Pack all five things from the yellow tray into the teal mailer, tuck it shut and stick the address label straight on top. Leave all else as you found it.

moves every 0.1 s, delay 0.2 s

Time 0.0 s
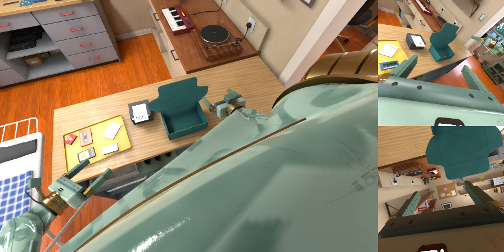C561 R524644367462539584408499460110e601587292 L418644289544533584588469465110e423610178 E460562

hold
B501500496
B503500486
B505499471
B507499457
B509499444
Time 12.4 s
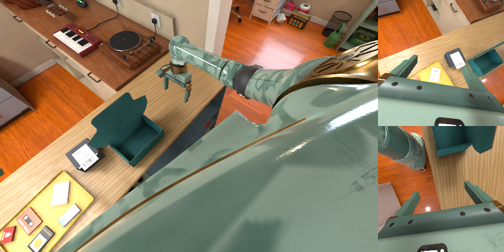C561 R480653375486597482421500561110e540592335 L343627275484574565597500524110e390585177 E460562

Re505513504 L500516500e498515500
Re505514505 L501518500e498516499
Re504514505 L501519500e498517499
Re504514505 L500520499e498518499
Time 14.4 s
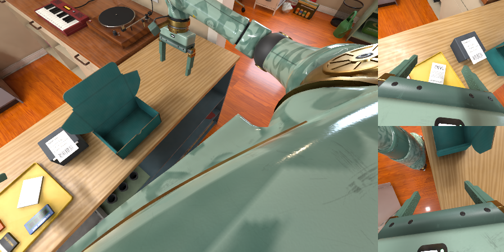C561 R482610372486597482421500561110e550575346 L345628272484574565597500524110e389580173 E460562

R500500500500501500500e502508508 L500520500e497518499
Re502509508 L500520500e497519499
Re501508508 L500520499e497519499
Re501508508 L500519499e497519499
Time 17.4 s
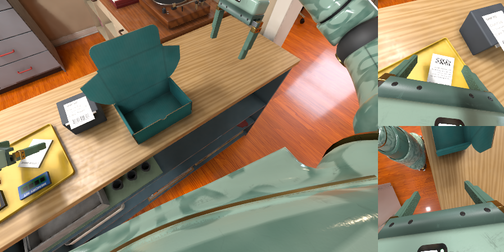C560 R532580361481597488446500584110e592556324 L369627314507574567599500490110e372576205 E480560

E626488
E597491
E561494
hold
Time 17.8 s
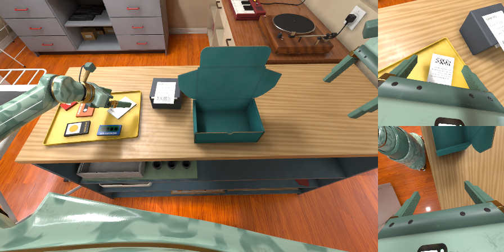C556 R595581320478597501502500600110e624556256 L433628371543574552577500437110e376577279 E513557

hold
hold
hold
hold
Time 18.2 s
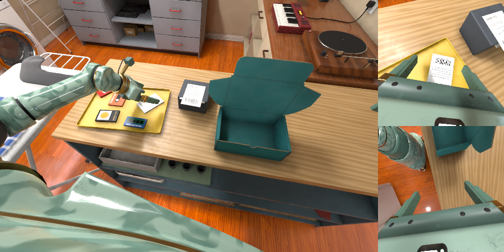C555 R607581304478597504517500598110e626557236 L455628379550574545567500425110e384577296 E522556

hold
L500500500500500500476
L500501499
L501503497
L501505496
L501505497
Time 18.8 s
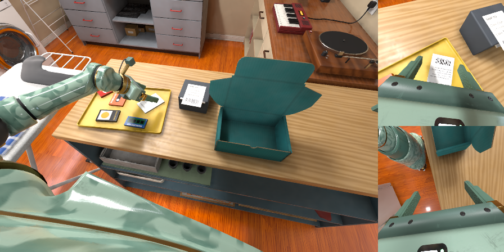C555 R607581304478597504518500598110e626557236 L455628378550574544567500425086e384578296 E522556

L501505497
L501505497
L502505497
L501505498
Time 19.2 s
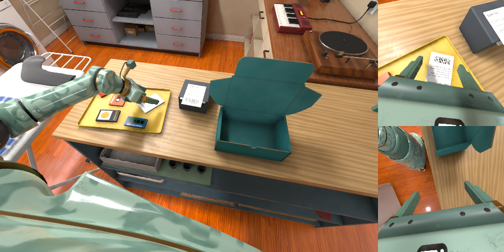C555 R607581304478597504518500598110e626557236 L455631377550574544567500425086e384579296 E522556

L500505499
L500505499
L500506499
L500506499
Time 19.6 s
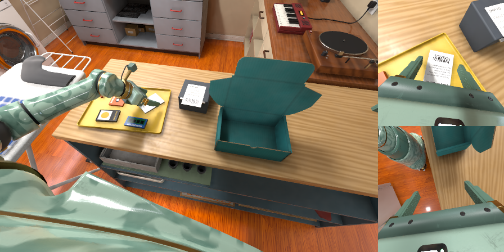C555 R607581304478597504518500598110e626557236 L456633377550574544567500425086e385580295 E522556

L500505500
L500505500
L500505500
L500506499
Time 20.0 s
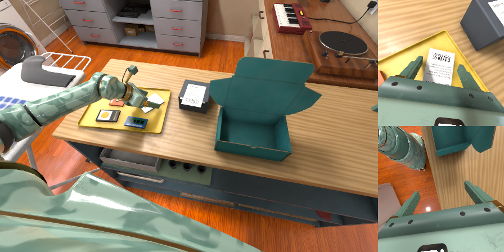C555 R607581304478597504518500598110e626557236 L456635377550574544567500425086e385581295 E522556

L499506499
L500500500
hold
hold
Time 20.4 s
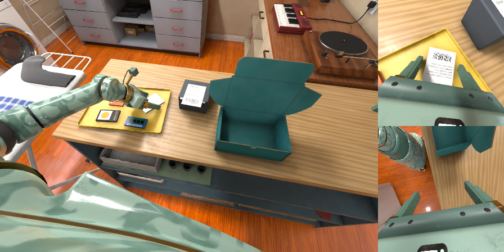C555 R607581304478597504518500598110e626557236 L456637377551574545567500425086e386582295 E522556

L499499499
hold
hold
L500500500500500500478
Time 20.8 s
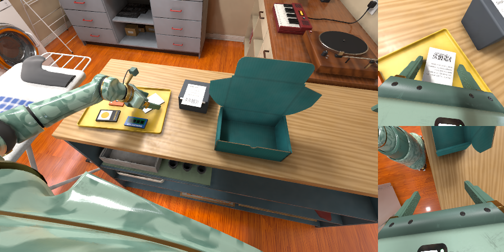C555 R607581304478597504518500598110e626557236 L456637377550574544567499425086e386581295 E522556

hold
hold
hold
L500499499
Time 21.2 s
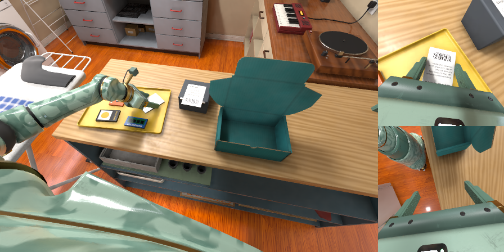C555 R607581304478597504518500598110e626557236 L456637377550574544567500425069e386581295 E522556

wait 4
L500496500
L500491500
L499482500
L500474500
L500472500
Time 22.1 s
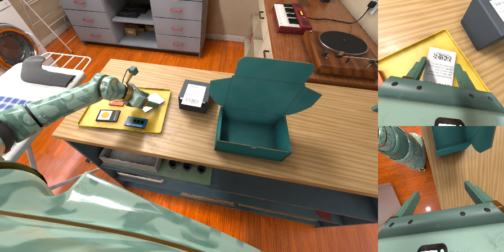C555 R607581304478597504518500598110e626557236 L456634376550574544567500425069e385580295 E522556

L500474500
L500482500
hold
L500498499
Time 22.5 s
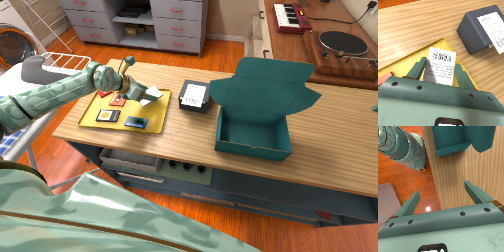C555 R607581304478597504518500598110e626557236 L456625377550574544567500425069e383575296 E522556

hold
hold
L505496496500502501500
L512491491500504501500
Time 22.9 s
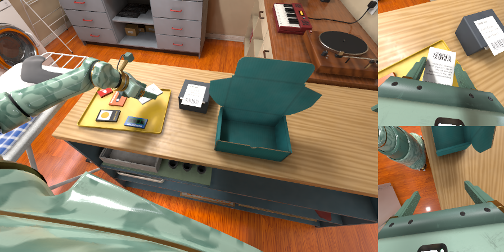C555 R607581304478597504518500598110e626557236 L456623376550574544566500425069e382574297 E522556

L522483483500507500500
L530477476500510500500
L536476471500512500500
L540480468500513499500
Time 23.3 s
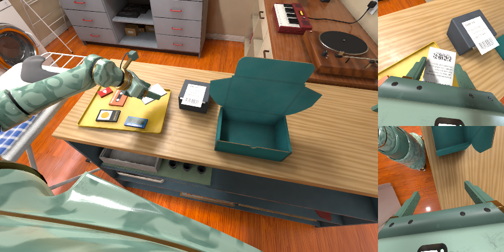C555 R607581304478597504518500598110e626557236 L463618372553575541561500421069e382574297 E522556

L543486466500513499500
L544492465500513500500
L544497465500513500500
L544500464499513500500
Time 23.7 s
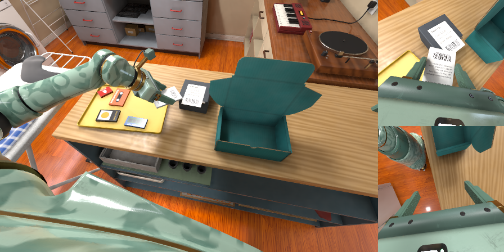C555 R607581304478597504518500598110e626557236 L480611358559575531545501411069e386575301 E522556

L545501465499513500500
L545500467500513499500
L547500472500513499500
L550500477500513500500
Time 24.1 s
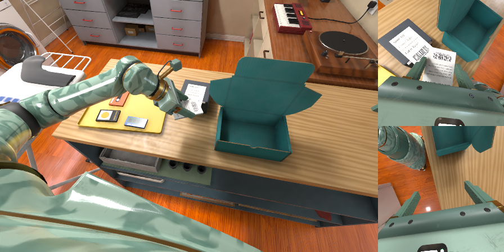C555 R607581304478597504518500598110e626557236 L499611344564575518528500404069e396581307 E522556

L552500483500513500500
L553500486500513500500
L553500488500512500500
L553499488500512499500
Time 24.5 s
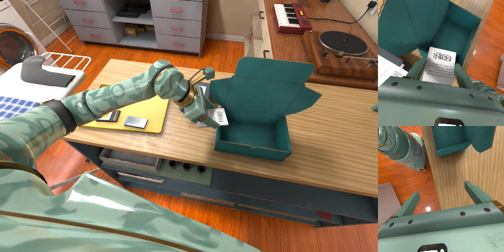C555 R607581304478597504518500598110e626557236 L520611335566575506509500400069e413586314 E522556

L552499489500512499500
L549499490500511500500
L539499492500509500500e541498502
L528499494500506499500
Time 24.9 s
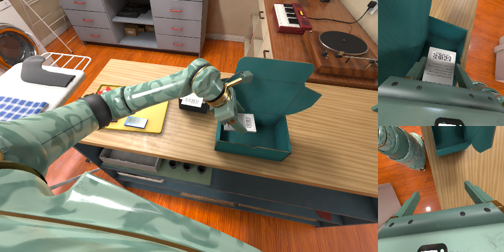C555 R607581304478597504518500598110e626557236 L543611331566575494491500400069e434587320 E522556

L515500497500504499500
hold
L500499500
hold
